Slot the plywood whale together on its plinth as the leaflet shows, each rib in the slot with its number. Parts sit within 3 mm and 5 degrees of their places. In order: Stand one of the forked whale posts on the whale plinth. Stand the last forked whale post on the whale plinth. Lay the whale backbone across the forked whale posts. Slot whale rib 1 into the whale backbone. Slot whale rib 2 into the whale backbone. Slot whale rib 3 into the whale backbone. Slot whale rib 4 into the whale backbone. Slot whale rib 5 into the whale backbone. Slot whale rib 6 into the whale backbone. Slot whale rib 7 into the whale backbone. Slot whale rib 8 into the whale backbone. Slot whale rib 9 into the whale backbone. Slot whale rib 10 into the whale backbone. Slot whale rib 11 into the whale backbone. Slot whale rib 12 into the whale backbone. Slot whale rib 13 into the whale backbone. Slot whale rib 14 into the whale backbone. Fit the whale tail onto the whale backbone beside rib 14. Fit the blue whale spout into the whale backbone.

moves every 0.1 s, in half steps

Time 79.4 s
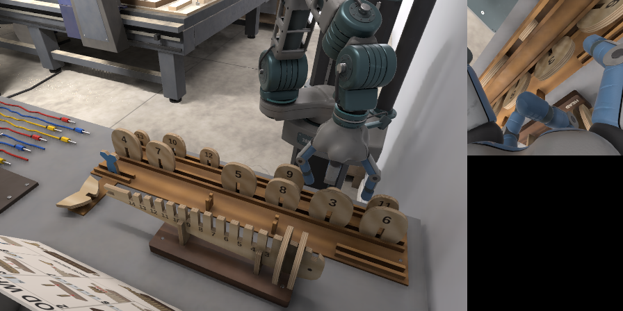C539 R555615367500600500461500408084t500374636i578500658m500477598r461500658e541524433

R503532501
R503544501
R500544500
R500542500
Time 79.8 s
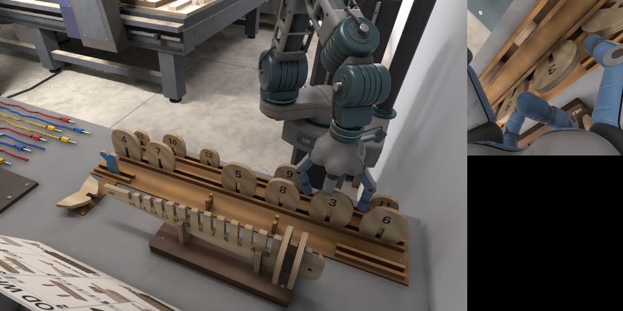C539 R556624367500600500461500408084t500374636i578500658m500477598r461500658e542525430

R500534500
R500520500
hold
hold
hold
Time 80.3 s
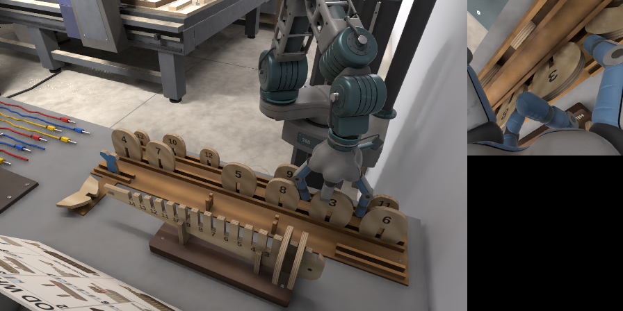C539 R556628367500600500461500408084t500374636i578500658m500477598r461500658e542525428

Ri490500501r510500500
hold
Ri491500500r511500499
Ri492500500r512500498
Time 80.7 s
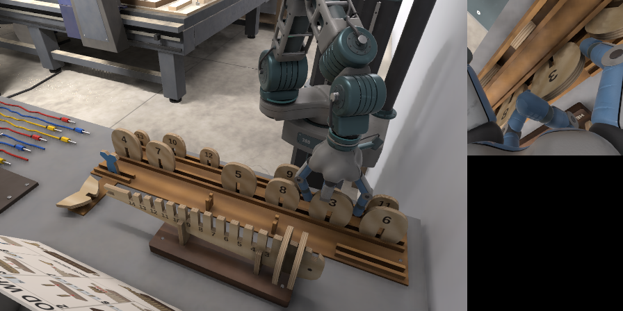C539 R555628367500600500461500408084t500374636i573500658m500477598r466500659e542525428

Ri490500500r513500497
Ri487500501r514500496
Ri484500501r516500495
Ri482500501r517500494
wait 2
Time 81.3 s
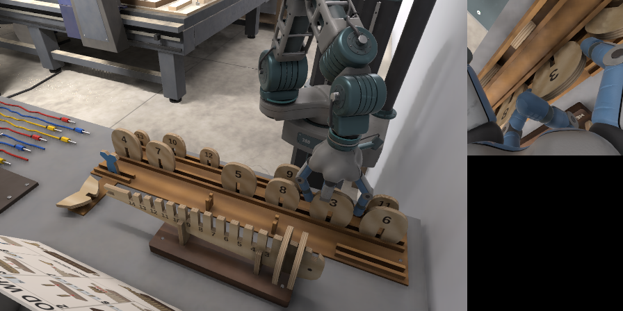C539 R555627367500600500461500408084t500374636i574500657m500477598r469500659e542525428

R500478500
R500452500
R500422500
R495404496500496500500
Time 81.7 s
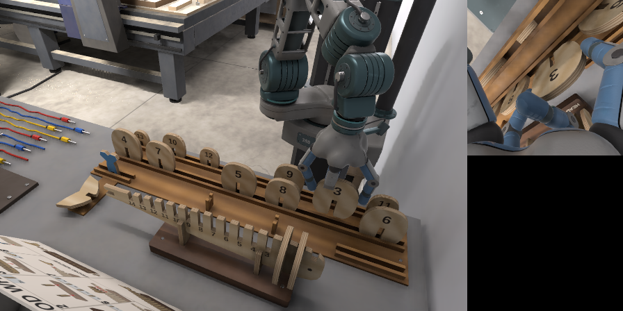C539 R555616367500600499461499408084t500374636i574500657m500477598r469500659e541524432

R481398479500478500500
R468408461503460501500
R457430449503446501500
R450452442501438502500
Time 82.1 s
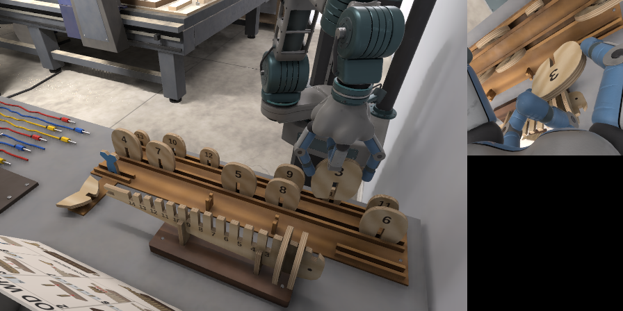C539 R548598359500600500491500400084t500374636i574500657m500477598r469500659e540523431

R446462440500434500500e492518451
R446466440500432500500e489522447
R446466440498434501500
R448464439498434501500
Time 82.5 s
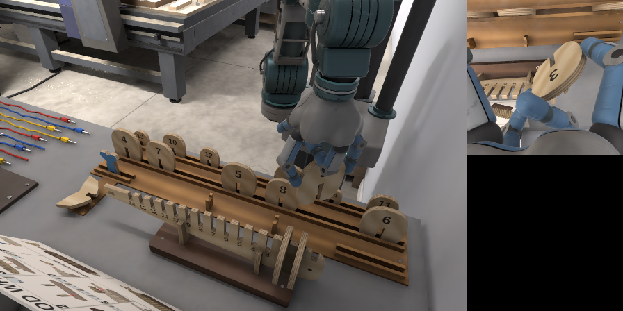C539 R537591347501600500538500408084t500374636i574500657m500477598r469500659e538527420

R448464439498434501500
R445466438498434501500
R445464438500434500500e493532428
R448464439500436500500
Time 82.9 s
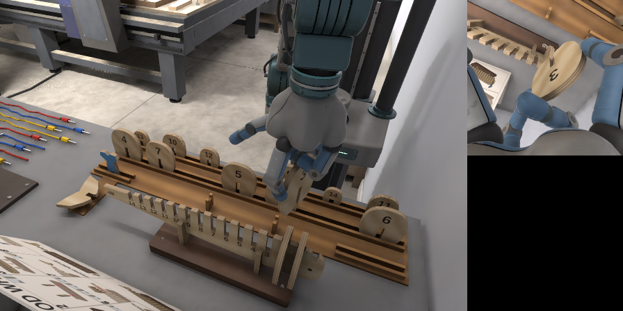C539 R527584336500600500573500432084t500374636i574500657m500477598r469500659e536531406

R454486444500442500500
R456514455499452503500
R477534472498470501500
R491538489498488501500
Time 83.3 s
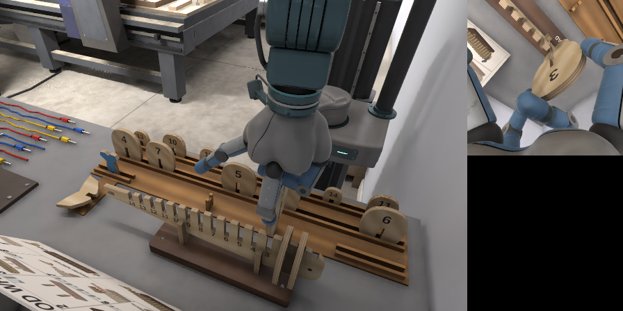C539 R519586327501600500592500461084t500374636i574500657m500477598r469500659e533538395

R497526499
hold
R502502499
hold
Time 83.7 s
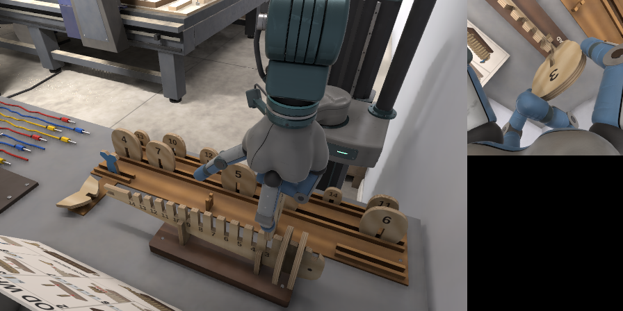C539 R519588327500600500592500461084t500374636i574500657m500477598r469500659e533538396

hold
R498520501
R497540499498500501500
R497552499
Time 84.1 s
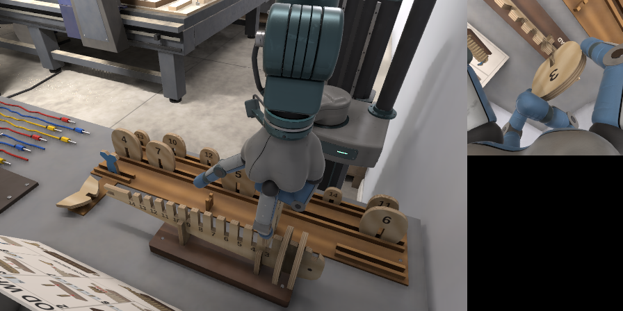C539 R518594327500600500592500461084t500374636i574500657m500477598r469500659e532539397

R500554500e502494506
R501554502
R502550499
R498540501
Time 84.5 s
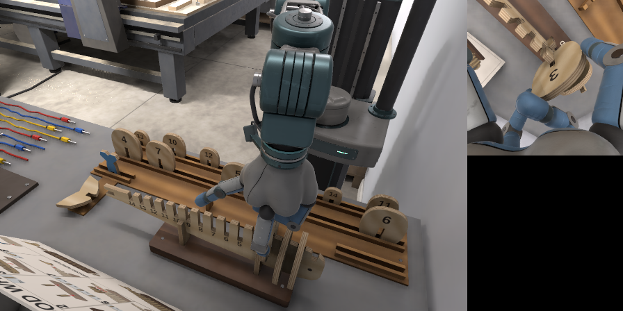C539 R518605327500600500592500461084t500374636i574500657m500477598r469500659e532538398

R500536500
R500538500
R500544500
R500546500
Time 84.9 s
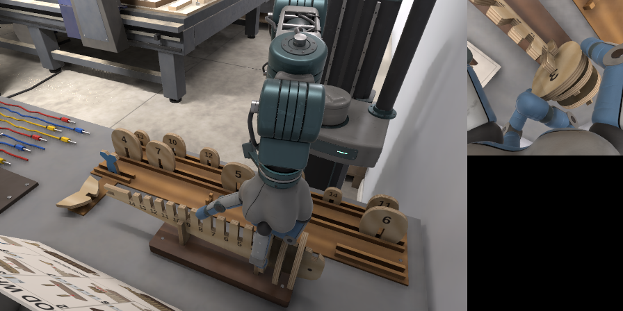C539 R518614327500600499592500461084t500374636i574500657m500477598r469500659e532540398

R501540502
R498524501
hold
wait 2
Ri507500500r490500500
